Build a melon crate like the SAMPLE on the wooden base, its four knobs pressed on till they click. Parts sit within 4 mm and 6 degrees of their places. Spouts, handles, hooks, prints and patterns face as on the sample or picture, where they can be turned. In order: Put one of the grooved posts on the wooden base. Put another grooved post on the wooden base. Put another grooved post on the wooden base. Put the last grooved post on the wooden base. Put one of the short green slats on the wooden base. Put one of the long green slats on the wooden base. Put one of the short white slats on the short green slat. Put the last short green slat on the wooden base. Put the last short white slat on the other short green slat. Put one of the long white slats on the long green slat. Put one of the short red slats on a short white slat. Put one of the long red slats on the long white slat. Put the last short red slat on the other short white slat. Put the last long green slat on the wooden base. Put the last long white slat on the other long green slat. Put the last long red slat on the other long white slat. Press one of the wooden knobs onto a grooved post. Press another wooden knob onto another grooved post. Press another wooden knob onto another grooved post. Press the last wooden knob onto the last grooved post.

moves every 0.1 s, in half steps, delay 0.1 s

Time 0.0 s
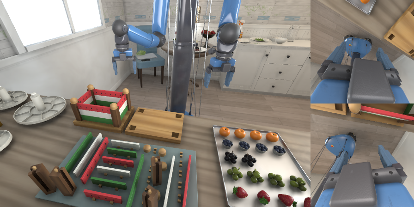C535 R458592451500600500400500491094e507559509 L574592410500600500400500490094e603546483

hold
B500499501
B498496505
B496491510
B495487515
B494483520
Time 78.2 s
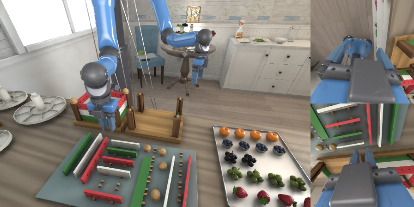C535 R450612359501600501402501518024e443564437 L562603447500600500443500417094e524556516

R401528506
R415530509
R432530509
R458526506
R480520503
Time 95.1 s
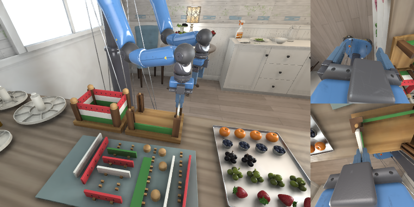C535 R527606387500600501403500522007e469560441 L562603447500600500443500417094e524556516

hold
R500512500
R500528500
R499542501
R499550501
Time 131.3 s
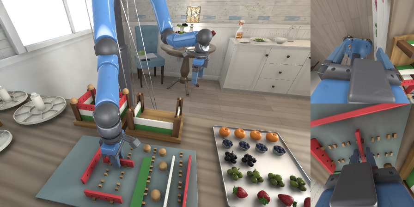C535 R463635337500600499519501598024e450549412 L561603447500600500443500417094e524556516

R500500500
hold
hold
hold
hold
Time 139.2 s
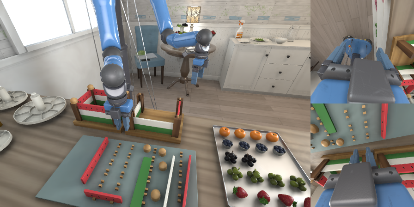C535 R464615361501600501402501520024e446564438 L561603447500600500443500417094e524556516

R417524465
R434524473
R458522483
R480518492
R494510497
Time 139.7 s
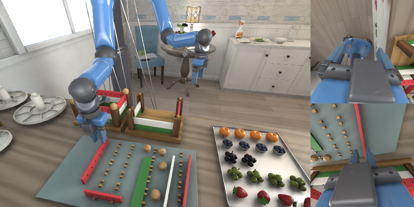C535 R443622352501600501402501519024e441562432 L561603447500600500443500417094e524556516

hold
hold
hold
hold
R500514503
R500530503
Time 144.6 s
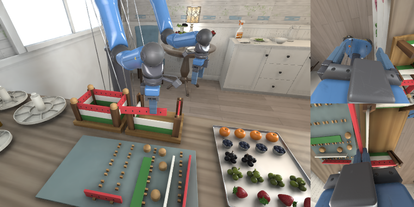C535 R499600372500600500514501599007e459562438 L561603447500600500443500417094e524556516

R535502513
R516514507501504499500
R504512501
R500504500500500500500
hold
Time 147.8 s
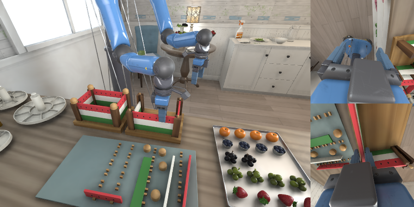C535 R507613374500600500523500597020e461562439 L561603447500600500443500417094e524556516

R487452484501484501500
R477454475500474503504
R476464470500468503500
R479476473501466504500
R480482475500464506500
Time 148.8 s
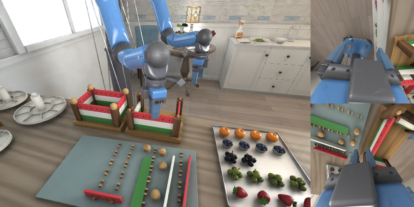C535 R497598361494600498468500595024e462558431 L562603447500600500443500417094e524556516

R480490475497464506500
R480488475496464504500
R482488476497464503500
R480490475497464503500
R480490475497464503500
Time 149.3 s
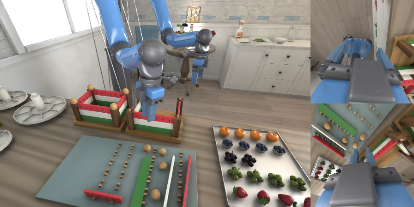C535 R492595354492599493437500577024e462557428 L562603447500600500443500417094e524556516

R482488476496464504500
R482488476496464504500
R480490475497464503500
R480488475496464501500
R483488475496464501500
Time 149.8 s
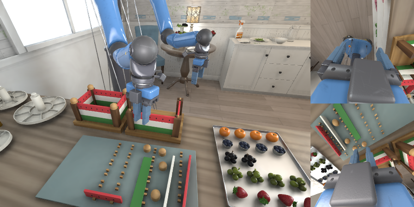C535 R487592347492599487414500551024e460556425 L562603447500600500443500417094e524556516

R483488475496464501500
R482488476494462503500
R482490476494462503500
R482490476496464501500
R483488475496464501500
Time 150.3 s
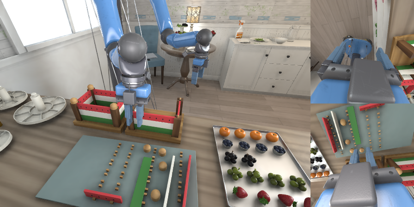C535 R482589340497598480401500517024e457556424 L562603447500600500443500417094e524556516

R483490475496464501500
R483490475496464499500
R482488476496464499500
R483488477496464499500
R484488476496464499500
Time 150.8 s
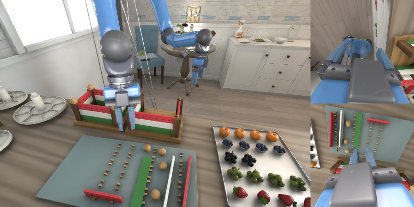C535 R477586333505597476402500482024e454554420 L561603447500600500443500417094e524556516

R484488476494464500500
R483490477496464499500
R483490477496464499500
R484488476494464497500
R483488477496464496500
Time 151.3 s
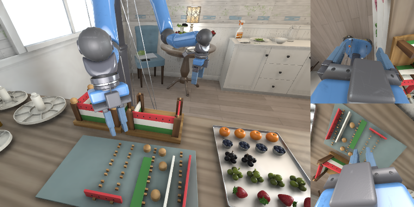C535 R473583326514596476414500449024e450552416 L562603447500600500443500417094e524556516

R483488477497464497500
R483490477496464499500
R484488479496464496500
R484488479497464497500
R483488477497464497500
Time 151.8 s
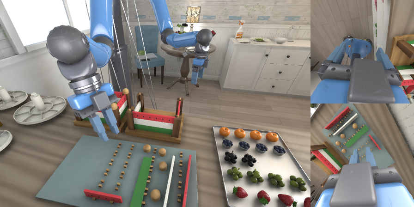C535 R468580320526594479437500422024e446547409 L561603447500600500443500417094e524556516

R483488480499464496500
R482488479499464496500
R480488475496464496500
R477486472496466496500
R472486466499472496500
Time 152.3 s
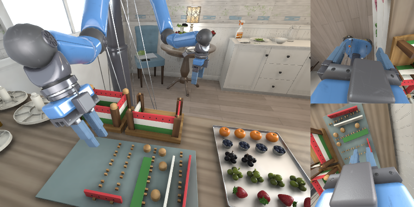C535 R463577313535593488468500405024e442538400 L561603447500600500443500417094e524556516

R469488463500478497500
R477498472500488500500
R487508487500496500500
hold
R500500500
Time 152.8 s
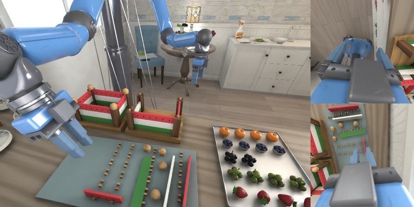C535 R457577306538592494481501402024e437524390 L561603447500600500443500417094e524556516

hold
hold
R500502500
R500506500e501508501 L500504500e500506500
R500516500e501520501 L500516500e500518500
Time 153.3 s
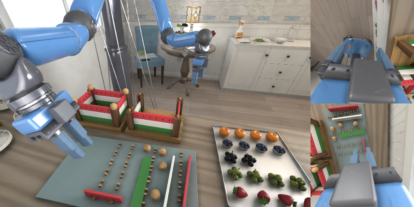C535 R458577306538592493481500402024e437524390 L561603447500600500443500417094e524556516

R499528501e500530500 L500528500e500530500
R500536500e500538500 L500536500e500538500
R500546500e500542500 L500546500e500542500
R500552500e501544501 L500552500e499542501
R500548500e501542501 L500548500e499542501
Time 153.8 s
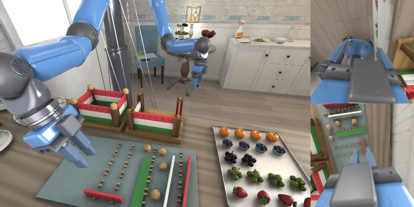C535 R458589306538592493481500402024e437535390 L562615447500600500443500417094e524567516

R500542500e500542500 L499542501e500542500
R500538500e500542500 L499540501e500542500
R499538501e501544501 L500540500e500542500
R499542501e501544501 L500542500e500542500
R500544500e500542500 L501542501e500542500
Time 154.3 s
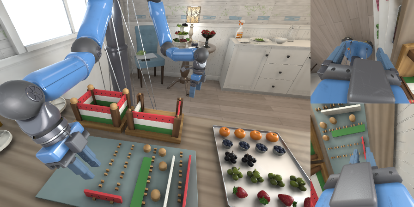C535 R457599306538592493481500402024e437544390 L561626447500600500443500417094e524577516

R500542500e500542500 L501542501e500542500
R500538500e501542501 L500540500e500542500
R500538500e501542501 L500540500e500540500
R500540500e500542500 L499538501e500540500
R500540500e500542500 L499540501e500542500
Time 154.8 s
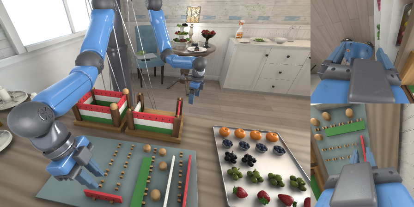C535 R457611306538592493481500402024e437556390 L562637447500600500443500418094e524588516

R500540500e501544501 L500542500e500542500
R500536500e501544501 L500538500e500542500
R499530501e500544500 L500528500e501540499
R499518501e500528500 L500516500e501526499
hold
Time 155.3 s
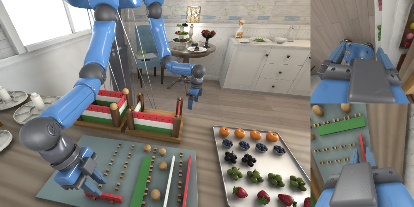C535 R457621306538592493481500402024e437568390 L562647447500600500443500417094e524600516

hold
hold
hold
R500504500 L500502500
R500518500
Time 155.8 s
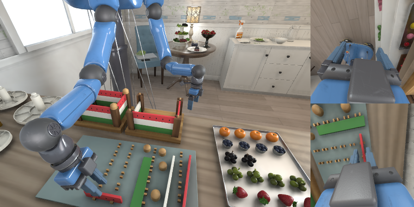C535 R457622306538592493481500402024e437569390 L562647447500600500443500417094e524601516

R499532501
R499542501
R499546501
R499536501499502501500
R500524500
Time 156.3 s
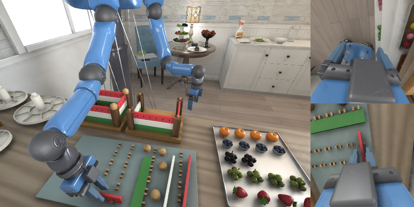C535 R457632306538592493481501402024e437568390 L562648447500600500443500417094e524601516

R500512500
hold
hold
R500500500500500500476
hold
hold
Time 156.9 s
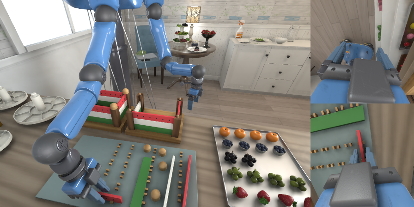C535 R457634306538592492480500402024e437568390 L562648447500600500443500417094e524601516

hold
hold
hold
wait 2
R499496501 L499496501
R499486501e500488500 L499486501e500488500
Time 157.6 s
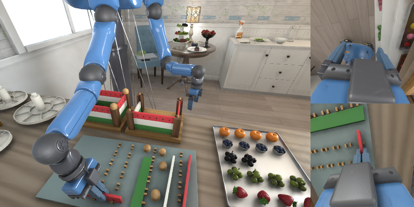C535 R457634306538592492480500402007e437568390 L562648447500600500443500417094e524601516

R500472500e500470500 L500474500e500472500
R500460500e500460500 L500462500e500462500
R500452503e501462501 L500454503e500460500
R500448503e500462503 L501450501e501458499
R501452501e500460500 L500452500e501458499
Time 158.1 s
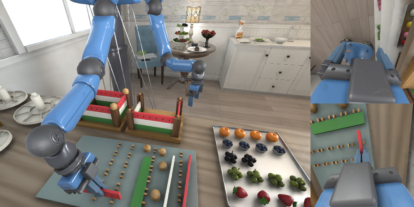C535 R457625306538592492480500402007e437561390 L561639447500600500443500418094e524594516

R500458500e500458500 L500458500e500460500
R500460500e499458499 L500460500e500460500
R500462500e500458500 L500460500e500460500
R500458500e500460500 L500458500e500460500
R499458501e500460500 L499460501e500460500
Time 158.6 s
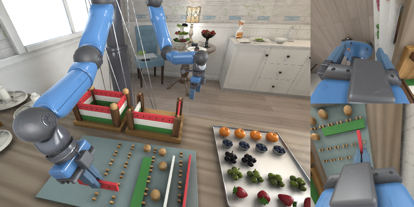C535 R457613306538592492480500402007e437550390 L562627447500600500443500417094e524582516

R499460501e500458500 L499462501e500460500
R500462500e500458500 L500462500e500460500
R500460500e500460500 L500460500e500460500
R501464501e500460500 L500464500e500460500
R500476503e500460497 L500476500e499464501
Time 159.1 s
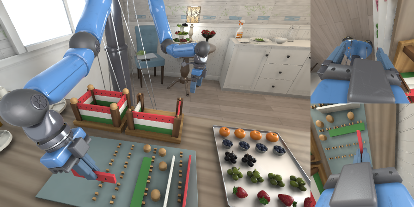C535 R457602306538592492480500402007e437538390 L561616447500600500443500417094e524571516

R500488500 L500490500
R499496499
hold
R500498500
hold
